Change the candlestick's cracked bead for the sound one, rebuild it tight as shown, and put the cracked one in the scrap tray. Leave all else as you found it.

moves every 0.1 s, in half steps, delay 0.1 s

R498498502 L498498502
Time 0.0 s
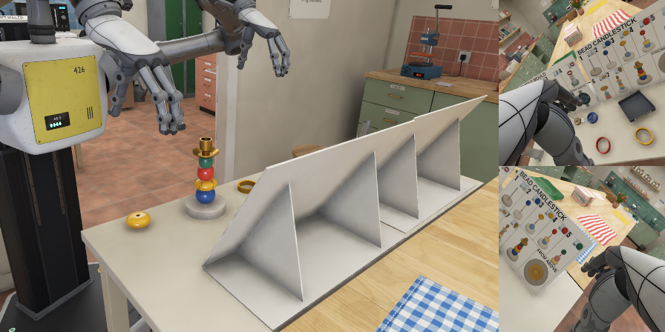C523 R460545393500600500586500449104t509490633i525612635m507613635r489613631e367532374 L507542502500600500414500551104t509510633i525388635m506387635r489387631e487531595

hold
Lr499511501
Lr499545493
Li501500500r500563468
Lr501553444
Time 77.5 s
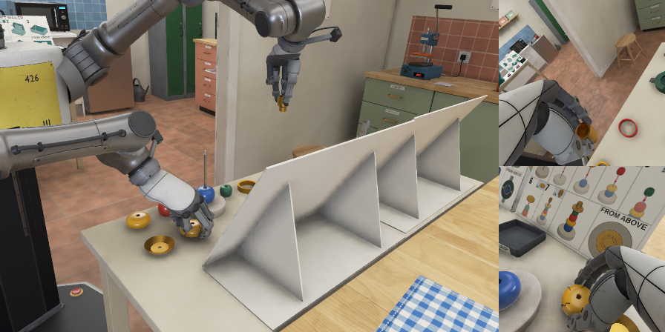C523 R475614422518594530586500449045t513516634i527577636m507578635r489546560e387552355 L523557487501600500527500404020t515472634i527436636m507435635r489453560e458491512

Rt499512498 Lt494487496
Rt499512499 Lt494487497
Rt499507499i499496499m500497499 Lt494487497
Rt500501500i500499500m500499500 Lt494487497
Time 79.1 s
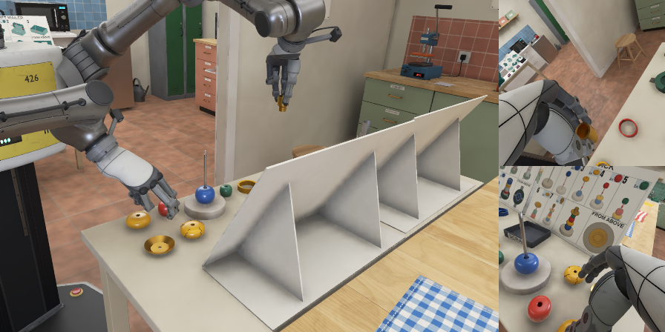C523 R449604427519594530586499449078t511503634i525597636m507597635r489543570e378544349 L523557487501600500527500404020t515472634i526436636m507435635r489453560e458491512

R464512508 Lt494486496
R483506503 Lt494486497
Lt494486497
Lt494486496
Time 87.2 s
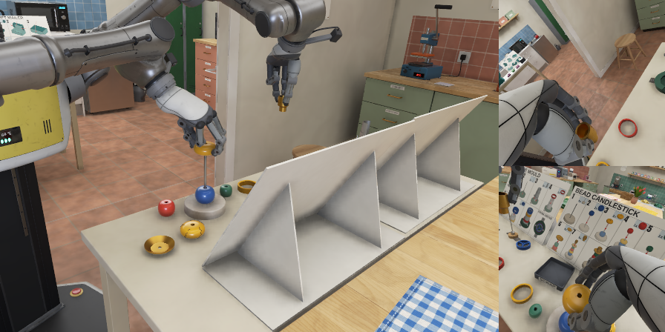C523 R478577450518594529586500449045t513518634i526579635m507580635r489547560e401529374 L523557487501600500527500404020t515471634i526435636m507435635r489453560e458491512

R496496497t499512498 Lt494487497
Rt499512498 Lt494487496
Rt499512498 Lt494487496
Rt499512498 Lt494487496
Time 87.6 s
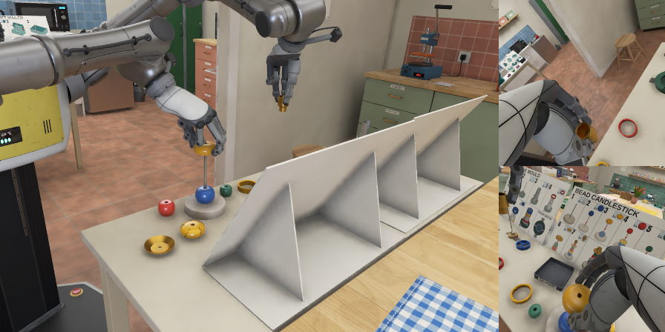C523 R478577449518594529586500449045t513518634i526579635m507580635r489547560e400529374 L523557487501600500527500404020t515471634i526435636m507435635r489453560e458491512

Rt499512498 Lt494487497
R496508499t499512498 Lt494487497
R496524499t499512498 Lt494487497
R496538499t499512498 Lt494487496
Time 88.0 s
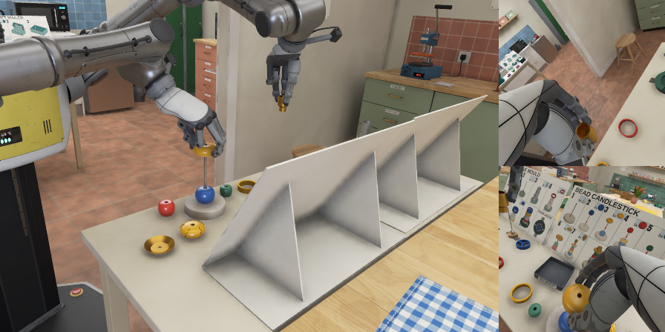C523 R478579449518594529586500449045t513518634i526579635m507580635r489547560e400530374 L523557487501600500527500404020t515472634i526436636m507435635r489453560e458491512

R498548500t499512498 Lt494487496
R498554500t499512498m500493498 Lt494487496i498508497
R496556499t499512498 Lt494487497
R496550499t499512498 Lt494487497
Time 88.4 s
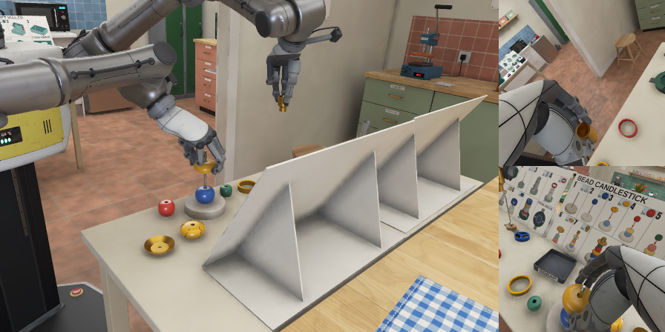C523 R478591449518594529586500449045t513518634i526579635m507580635r489547560e402537373 L523557487501600500527500404020t515472634i526436636m507435635r489453560e458491512

R496540499t499512498 Lt494487497
R496528499t499513498 Lt494486497i499507498
R496516499t499513498 Lt494486497
R496508499t499513498 Lt494486497
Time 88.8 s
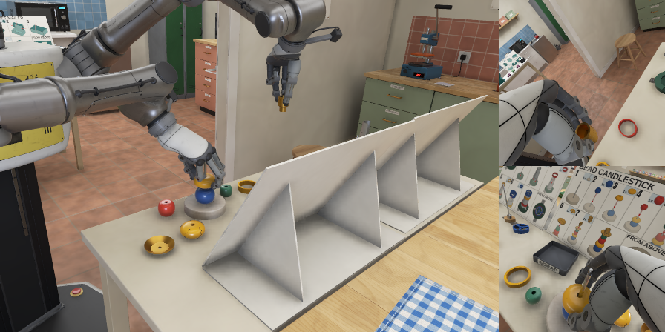C523 R478598449518594529586500449045t513518634i526579635m507580635r489547560e403541373 L523557487501600500527500404020t515472634i527436636m507435635r489453560e458491512

Rt499512498 Lt494487496
Rt499512498 Lt494487496
Rt499512498 Lt494487496
Rt499512498 Lt494487496
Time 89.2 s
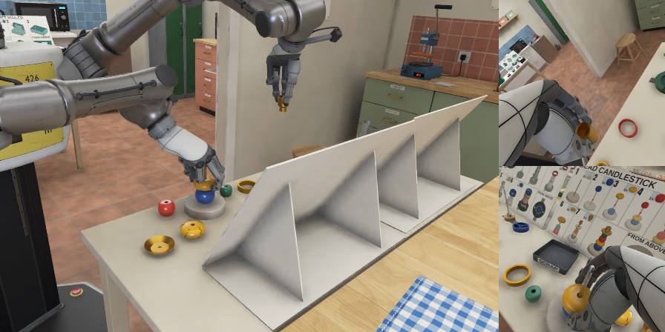C523 R478599449518594529586500449045t513518634i526579635m507580635r489547560e403541373 L523557487501600500527500404020t515472634i527436636m507435635r489453560e458491512

Rt500506500i499498500m500497500 Lt494487497
R498496500t500499500i500501500m500500501 Lt494487497
R498494500m500501500 Lt494487497
R496492499i500501500 Lt494486497
R494484499t500499500i500501500m500501499 Lt494486496
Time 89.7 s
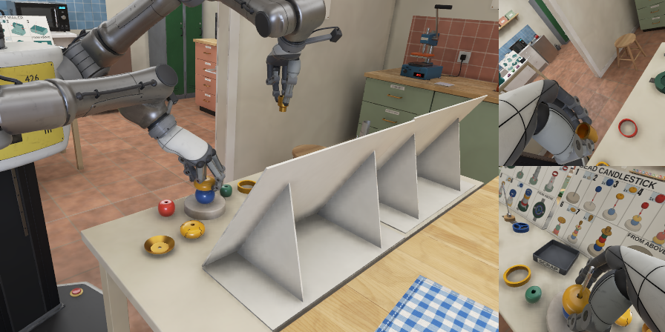C523 R478599449518594529586500449048t513516634i526580635m507581636r489547560e403541373 L523557487501600500527500404020t515472634i527436636m507435635r489453560e458491512

R490474496t500498500i500502500m500502500 Lt494487496
R479466492497504504500t499495500i500507500m500506500r500499502 Lt494487496
R463464490490512509500t499493500i500510500m500509500r500498506 Lt494487496
R447468487486518514500i500509500r500497507 Lt494487497
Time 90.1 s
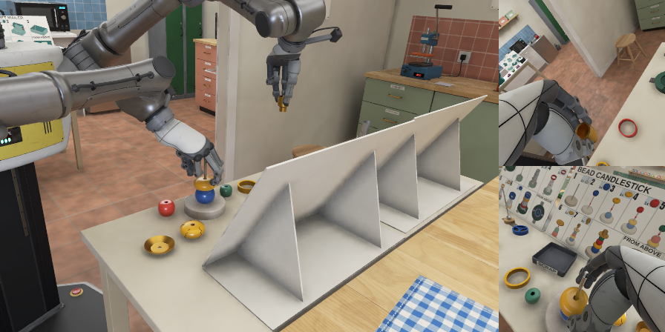C523 R476594448517594528585500448053t513514634i526583635m508584635r489547561e402538373 L523557487501600500527500404020t515472634i527436636m507435635r489453560e458491512

R436478483481522515500t500498500m499504500r500498507 Lt494487497
R433498479479524517500r500499505 Lt494487497
R436520479479526517500 Lt494487497
R450540486481524517500r500500502 Lt494487496
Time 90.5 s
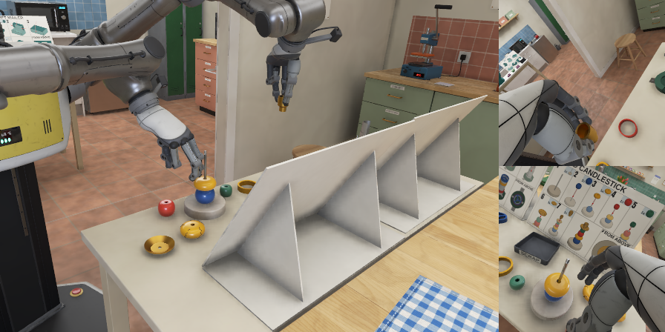C523 R464590444511598515576501435065t512510634i526591635m507591635r489544569e402529376 L523557487501600500527500404020t515472634i527436636m507435635r489453560e458491512

R469556493481524517500 Lt494487496
R484556497486518514500 Lt494487496
R494544501 Lt494487497
R496526499497502504500 Lt494487497
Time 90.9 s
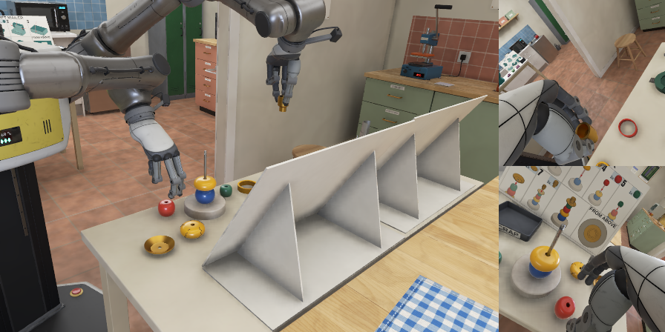C523 R456601442501600502565500424065t512510634i526591635m507591635r489543571e407531383 L523557487501600500527500404020t515472634i527436636m507435635r489453560e458491512

Lt494487497
R496502499 Lt494487497
Lt494487496
R498498500 Lt494487496
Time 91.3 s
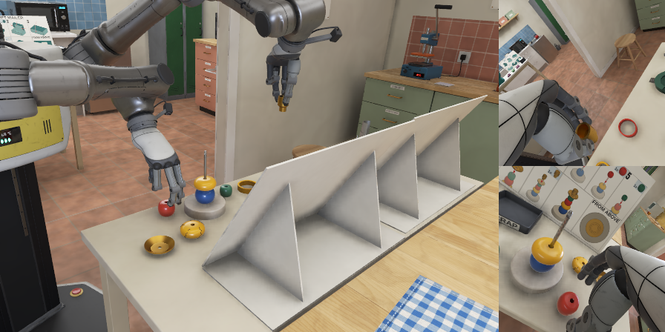C523 R456605442500600500564500423065t512510634i526591635m507591635r489544571e408533384 L523557487501600500527500404020t515472634i527436636m507435635r489453560e458491512

Lt494487496
Lt494487497
Lt494487497
Lt494487497
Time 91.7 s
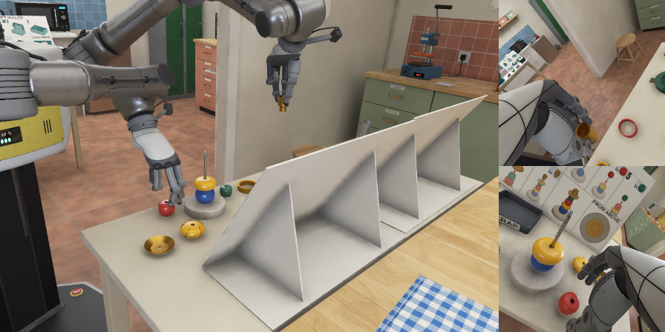C523 R456604442500600500564500423065t512510634i526591635m507591635r489544571e408533384 L523557487501600500527500404020t515472634i527436636m507435635r489453560e458491512

Lt494487497
Lt494487496
Lt494487496
R498500498t500503500i500498500m500498500 Lt494487496
R498512500t501505500i500495500m500495500 Lt494487497
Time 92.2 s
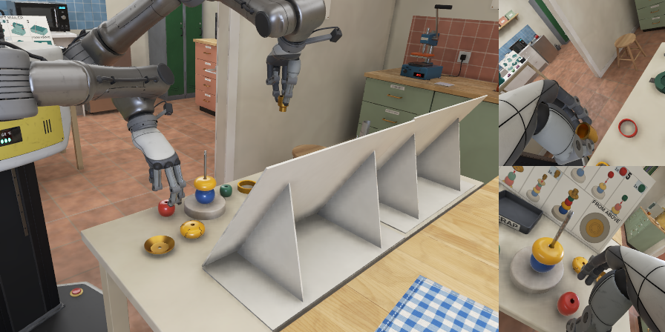C523 R456604442500600500564500423065t512510634i526591635m507591635r489544571e408533384 L523557487501600500527500404020t515472634i527436636m507435635r489453560e458491512

R498526500500502500500t501505500 Lt494487497
R498532500t501505500i500495500m500495500 Lt495487497
R498532500t501504500i500495500m500495500 Lt495487497
R496524501t501504500i500495500m500495500 Lt495487496
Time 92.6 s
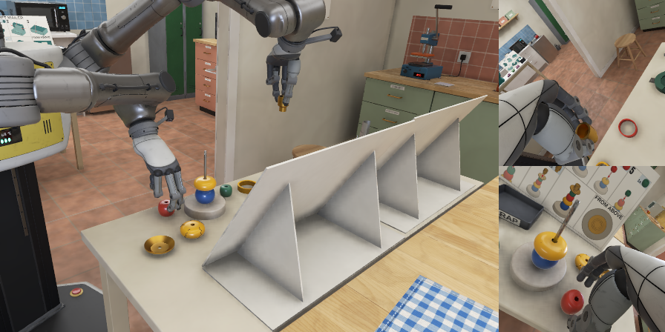C523 R457610442499600500563501422053t513516634i526585635m506585635r489544571e409537385 L523557487501600500527500404020t515472634i527436636m507435635r489453560e458491512

R496514501t501503500i500495500m500495500 Lt495487496
Rt501504500i500495500m500495500 Lt495487496
Ri500495500m500495500 Lt495487497
Rt501504500i500495500m500495500 Lt495487497
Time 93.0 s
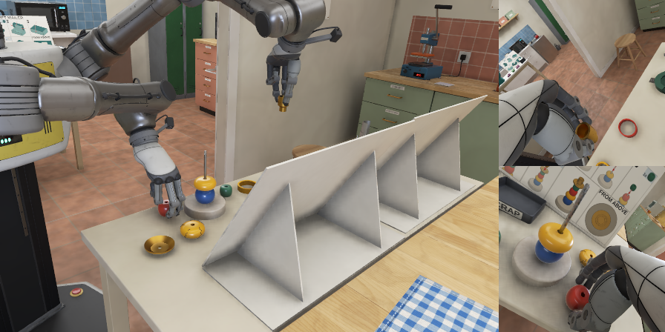C523 R456613442500600500563500423044t514520634i526580635m506579635r489544571e409538385 L523557487501600500527500404020t515472634i527436636m507435635r489453560e458491512

Ri500495500m500495500 Lt495487497
Rt501504500i500495500m500495500 Lt495487497
Ri500495500m501500500 Lt495487497
Rt500501500i500499500m500499500 Lt495487496
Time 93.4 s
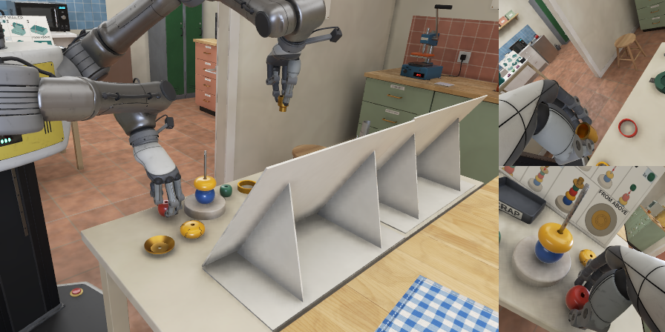C523 R456613442500600500563500423034t514523634i526573636m506574636r489544571e409538385 L523557487501600500527500404020t515472634i527436636m507435635r489453560e458491512

Rt500505499i499498499m500497499r500500499 Lt495487496
Rt501508499i499497499m500495499r500500497 Lt495487496i498508497
Rt500507499 Lt495487497
Rt500507499i500496499r500500497 Lt495487497
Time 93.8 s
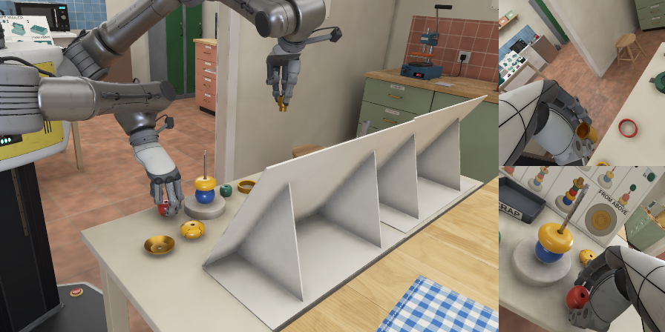C523 R456613442500600500563500423033t514524634i525573635m507573636r489544569e409538385 L523557487501600500527500404020t515472634i527436636m507435635r489453560e458491512

Rt500507499m500496498r500500497 Lt495487497i498507498
R498496500t500507499r500500497 Lt495486497
R498490500t500507499r500500497 Lt495486497
R498478500 Lt495487496
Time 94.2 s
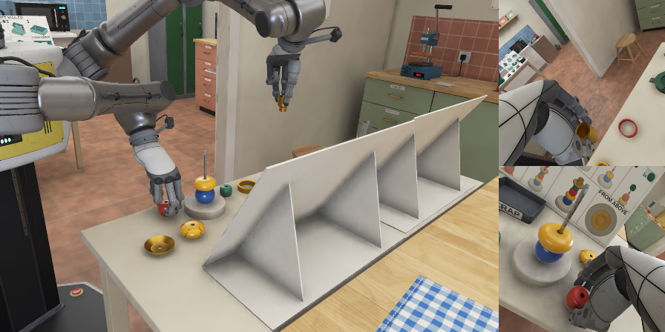C523 R456613442500600500563501423033t514523634i526573635m507573635r489544566e409538385 L523557487501600500527500404020t515472634i526436636m507436635r489453560e458491512

R500462500500498498500r500501497 Lt495487496i498508497
R506438503500490498500 Lt495487496
R512418504500484500500t501509498r500501498 Lt495487497
R519404507500480500500t501510498i499496499r500501498 Lt495486497
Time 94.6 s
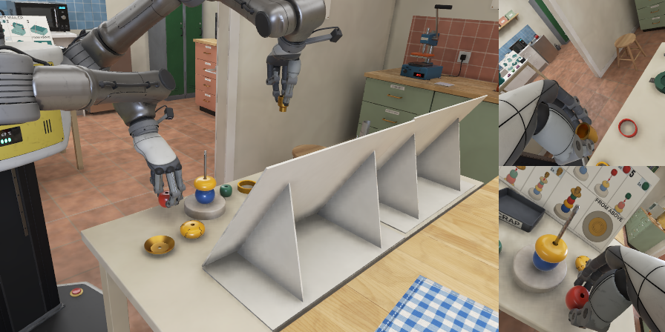C523 R458603443500600500567500426033t514523634i526573635m507573635r489545562e407530384 L523557487501600500527500404020t515472634i526436636m507436635r489453560e458491512

R527400510500478500500t501511498m499495499 Lt495486497
R536400514500476500500t501511498i499495499r500501499 Lt495486497
R544406515500478500500t501510498r500501499 Lt495486497
R554422519500480498500t501510498 Lt495486496
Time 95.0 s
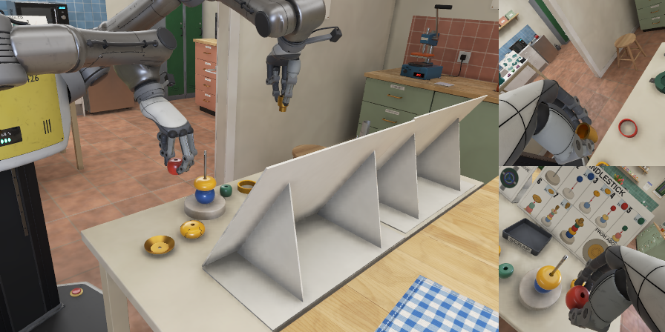C523 R465582445500600500578500438033t514524634i526573635m506573635r489546561e404519386 L523557487501600500527500404020t515472634i526436636m507436635r489453560e458491512

R557442522500480498500 Lt495486496
R550470518500484498500 Lt495486496
R535488512500490498500 Lt495486496
R515498507t501510498 Lt495486496
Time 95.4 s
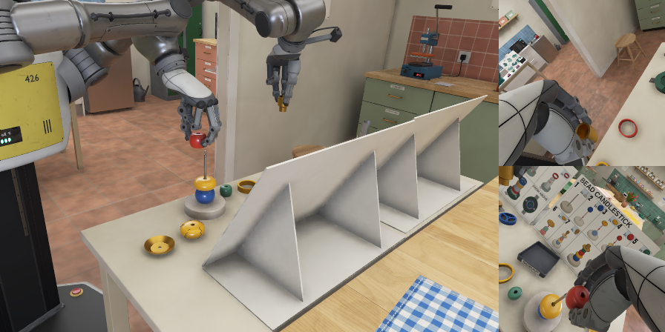C523 R477572449499600500586500448033t514524634i526573635m506573636r489546560e406517391 L523557487501600500527500404020t515472634i526436636m507436635r489453560e458491512

Rt500510498 Lt495486496
Rt500510498 Lt495487497
Rt500510498 Lt495487497
Rt500510498 Lt495486497
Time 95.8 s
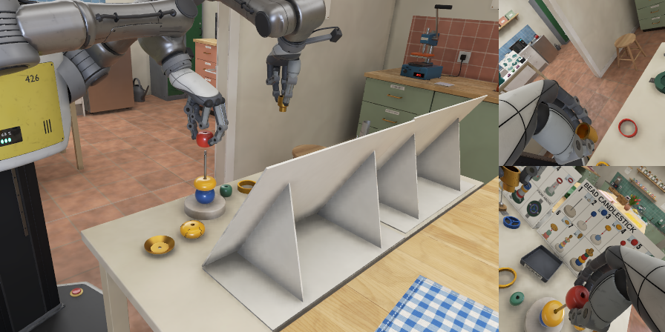C523 R478572450500600500586500449033t514524634i526573635m506573636r489546560e406517391 L523557487501600500527500404020t515472634i526436636m507436635r489453560e458491512

Rt500510498 Lt495486497
Rt500510498 Lt495486496
R496500499t500510498 Lt494486496
Rt500510498 Lt494486496
Rt500510498 Lt494486496
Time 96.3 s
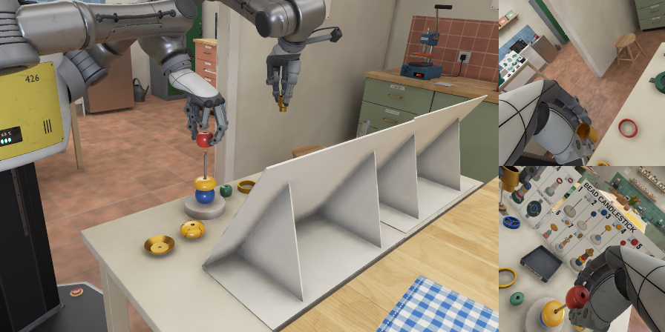C523 R478572450500600500586500449033t514524634i526573635m506573636r489546560e406518391 L523557487501600500527500404020t515472634i526436636m507436635r489453560e458491512

Rt500510498 Lt494486496
Rt500510498 Lt494486496i499507498
R498498500t500510498 Lt494486496
R498500498t500510498 Lt494486497
R498504498t500510498 Lt494487496
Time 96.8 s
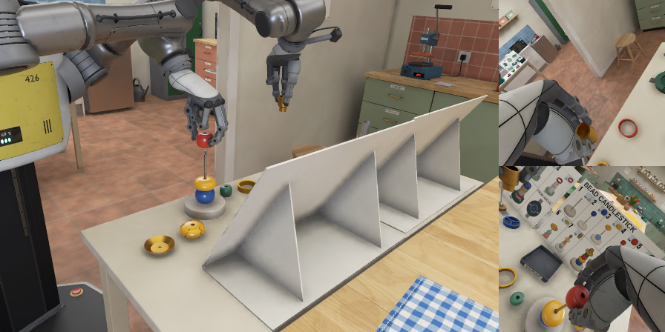C523 R478572450500600500586500449033t514524634i526573635m506573636r489546560e407518391 L523557487501600500527500404020t515472634i527436636m507435635r489453560e458491512

R498506498t500510498 Lt494487496
R498508500t500510498 Lt494487496
R496510499t500510498 Lt494487496
R496510499t500510498 Lt494487497
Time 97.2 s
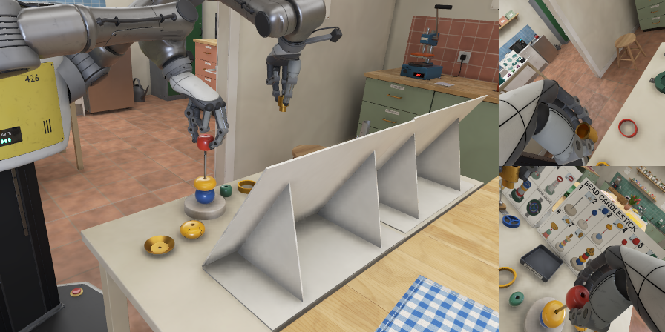C523 R478574450500600500586500449033t514524634i526573635m506573636r489546560e407519391 L523557487501600500527500404020t515472634i527436636m507435635r489453560e458491512

R496508499t500510498e505518497 Lt494487497
R496508499t500510498 Lt494487497
R496506499t500510498 Lt494486496
Rt499510498 Lt494486496
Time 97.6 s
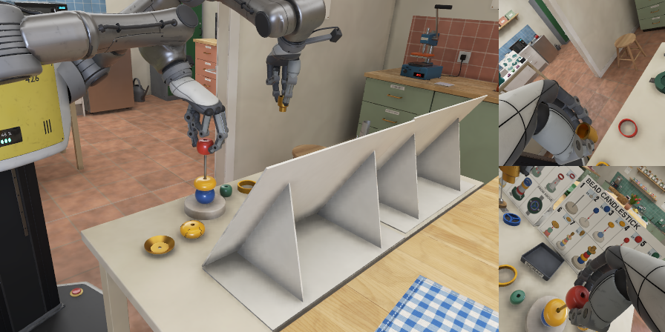C523 R478577449500600500586500449033t514524634i526573635m506573636r489546560e407521390 L523557487501600500527500404020t515472634i527436636m507435635r489453560e458491512

Rt499510498 Lt494486496
Rt499510498 Lt494487496
R498498500t499510498 Lt494487496
R498510500t499510498 Lt494487496
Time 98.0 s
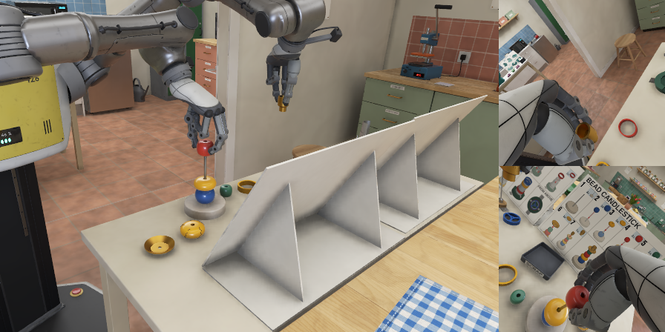C523 R478577450500600500586500449033t514524634i526573635m506573636r489546560e407521390 L523557487501600500527500404020t515472634i527436636m507435635r489453560e458491512

R496526499t499510498 Lt494487497
R496542499t499510498 Lt494487497
R496550499t499510498 Lt494487497
R496548499t499510498 Lt495487496m500505497
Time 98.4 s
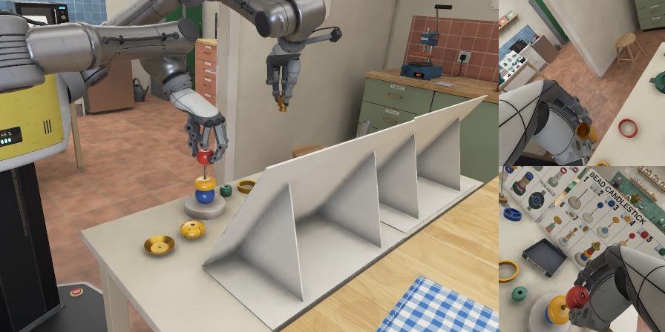C523 R478584450500600500586500449033t514524634i526573635m506573636r489546560e408524390 L523557487501600500527500404020t515472634i527436636m507435635r489453560e458491512

R498538500t499510498 Lt494487496
R498528500t499510498 Lt495487497
R496516497t499510498 Lt495487497m500505498
R496506499t499510498 Lt495487497i498508497
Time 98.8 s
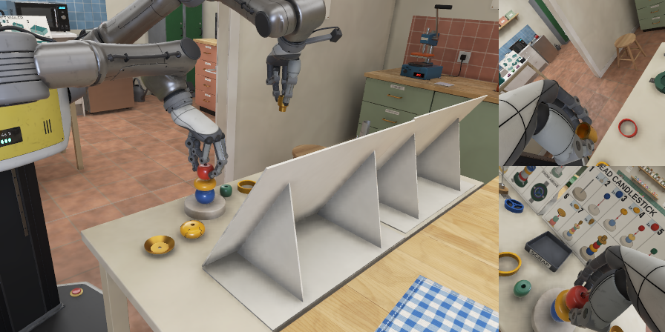C523 R478592450500600500586500449033t514524634i526573635m506573636r489546560e410529390 L523557487501600500527500404020t515472634i527436636m507435634r489453560e458491512

Rt499510498 Lt495486496
Rt499510498 Lt495486496
Rt499510498m501495498 Lt495486497i498507498
R496500499t499509498i499496499 Lt495487497
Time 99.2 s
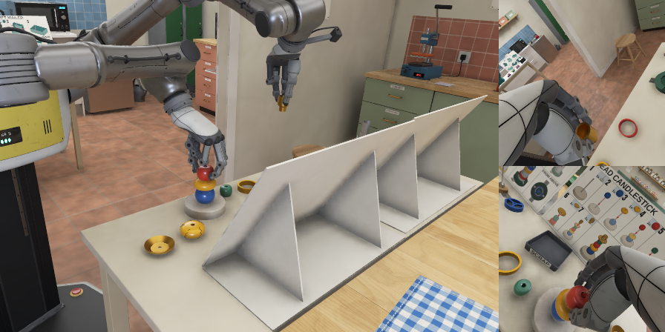C523 R478593450500600500586500449032t514524634i526573635m506573636r489546560e410529390 L523557487501600500527500404020t515472634i527436635m507435634r489453560e458491512

Rt499504499i500498499m500498499 Lt494487496
R496498499t500499500i500501500m499500500 Lt494487496
R498494500m499501500 Lt495487496
R498492500t500499500i500501500 Lt495487497
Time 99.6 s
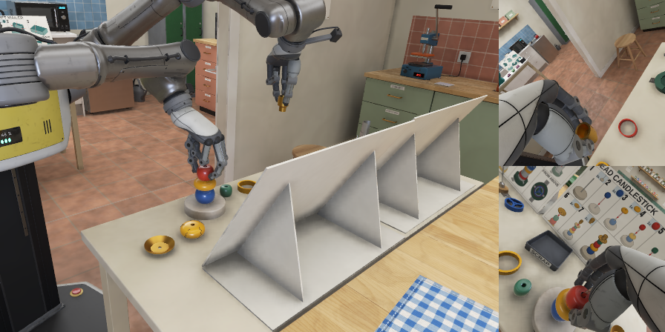C523 R478592450500600500586500449035t514523634i526574635m506574635r489546560e410529390 L523557487501600500527500404020t515472634i527436636m507435634r489453560e458491512

R496482499i500501500m500501500 Lt495487497
R498472500t500498500i500502500m500502500 Lt495487497
R504460513t499495500i500507500m500507500r500499502 Lt495486496
R514456527t499491500i500511500m500511500r500499506 Lt495486496
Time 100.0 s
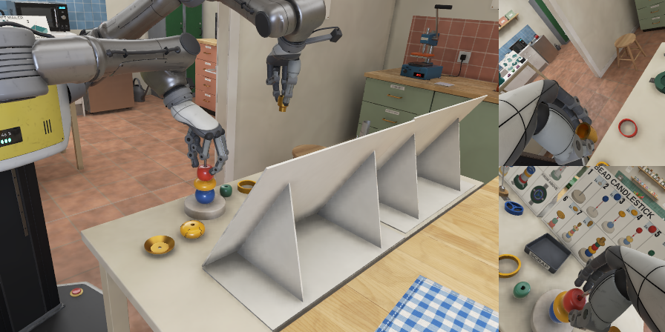C523 R479587451500600500586500449040t514521634i526577635m506577635r489546560e409526391 L523557487501600500527500404020t515472634i527436636m507435634r489453560e458491512

R526476549i500510500r500498508 Lt495487496
R538506567t499497500m501505500r500498507 Lt495487497i498508497
R538540567r500499505 Lt495487497
R531562556 Lt495487497
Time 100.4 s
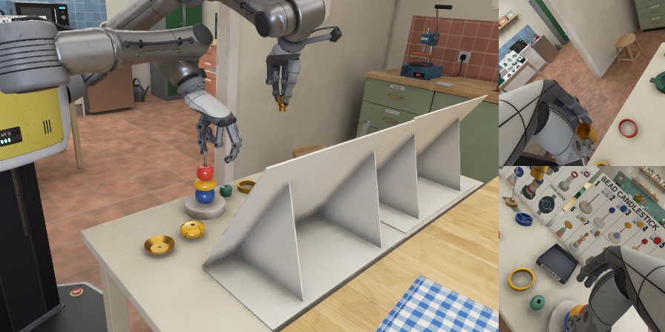C523 R485586461499600500586500449056t513514634i526586635m507586636r489544569e413526401 L523557487501600500527500404020t515472634i526436636m507435634r489453560e458491512

R518572537r500500502 Lt495486497
R509574520 Lt495486497
R503562509 Lt495486497
R500542502 Lt495486496
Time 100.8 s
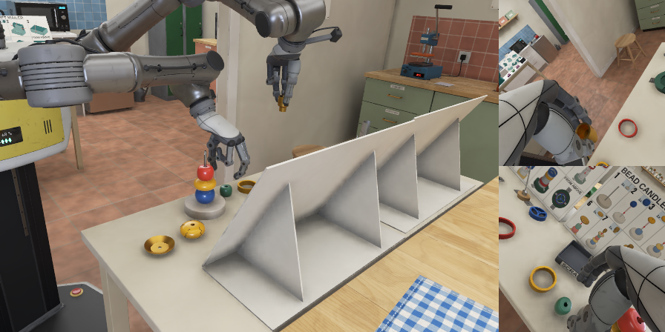C523 R490602469499600500586500449056t513515634i526587635m507586635r489543571e418534411 L523557487501600500527500404020t515472634i526436635m507436634r489453560e458491512

R496522499 Lt495486496
Lt495486496
Lt495486496
Lt495486496
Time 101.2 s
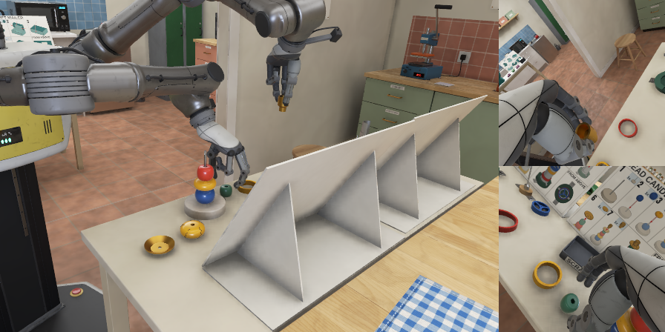C523 R490606469500600500586500449056t513515634i526587635m507586635r489543571e418538411 L523557487501600500527500404020t515472634i526436636m507436634r489453560e458491512

R498498500t500501500i500499500m500499500 Lt495486496
R498508500t501505500i500495500m500495500 Lt495486497
R498520500 Lt495486497
R498526500t501505500i500495500m500495500e504530501 Lt495486497m500504499
R496528499t501504500i500495500m500495500e502530498 Lt495486496
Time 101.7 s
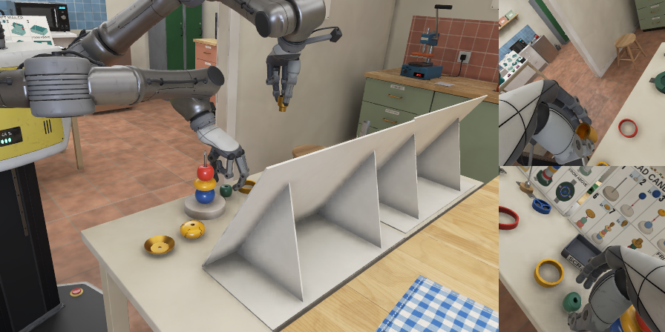C523 R490610469500600500586500449046t513519634i526582635m507581635r489543571e419541412 L523557487501600500527500404020t515472634i526436636m507435635r489453560e458491512

R496524497i500495500m500495500 Lt495486496
R496516497t500503500i500495500m500495500 Lt495486496m500505498
Rt500503500i500495500m500495500 Lt495487497
Rt501504500i500495500m500495500 Lt495487497
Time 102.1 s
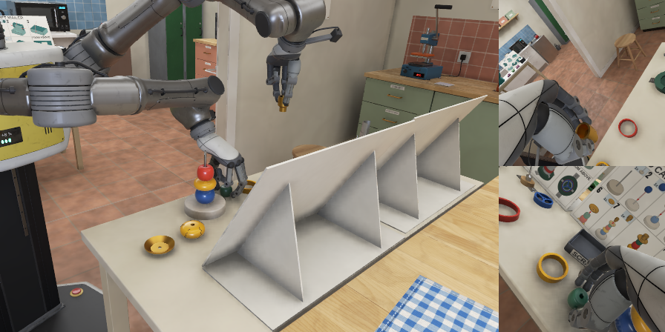C523 R490614469500600500586500449037t514523634i526576635m507576635r489543571e419543411 L523557487501600500527500404020t515472634i526436636m507435635r489453560e458491512

Ri500495500m500495500 Lt495486496
R498498500t501503500i500495500m500495500 Lt495486496
Rt501503500i500495500m500495500 Lt495486496
Rt500499500i500495500m500497500 Lt495486496
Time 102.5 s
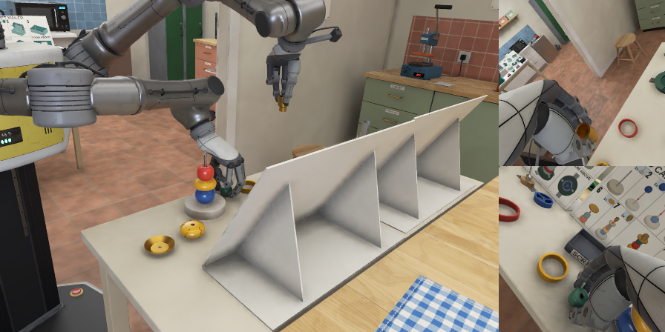C523 R490614469500600500586500449028t515526634i526570635m507570636r489543571e419543412 L523557487501600500527500404020t515472634i526436636m507435635r489453560e458491512

Rt500501500i500499500 Lt495486496
Rt500506499i499498499m500497498r500500499 Lt495486496
Rt501512498i499497499m500496498r500500497 Lt495486497
Rt501511498 Lt495486497
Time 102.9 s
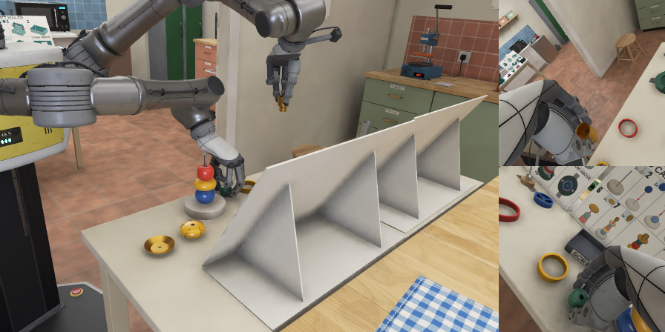C523 R490614469500600500586500449026t514526634i526568635m507568635r489544571e419543412 L523557487501600500527500404020t515472634i526436636m507435635r489453560e458491512

R496496499t501511498i499495499m500495498r500500497 Lt495486497
R496492499t501511498r500500497 Lt495486496i498507498
R498482500t501511498i499494498m499494498r500500497 Lt495486496
R498468500t501511498r500500497 Lt495486496
